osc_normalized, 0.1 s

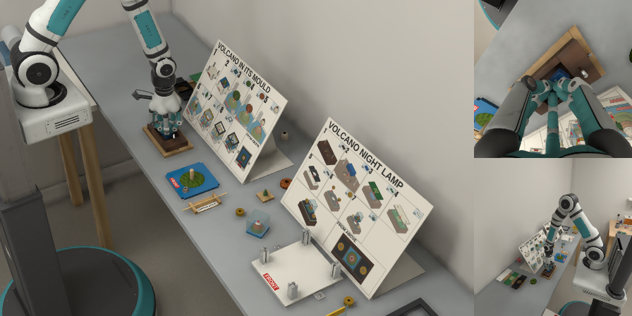R 422 -55 904, -1 1 -100, 98 -18 -1, 11, tips 0 -13 145, 11 -3 145, 8 12 147, -7 10 145, -12 -4 145. Base. Camera -339 -1595 2196, 43 64 -64, 83 -56 0

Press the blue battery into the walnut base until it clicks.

[0.006, -0.002, 0.034, 0.000, 0.000, 0.000, 0.44, 0.000, -0.049, -0.004, 0.054, -0.015, -0.001, 0.034, 0.049, -0.001, -0.036, 0.051, 0.000, -0.061, -0.018, 0.001, 0.000, 0.000, 0.000]
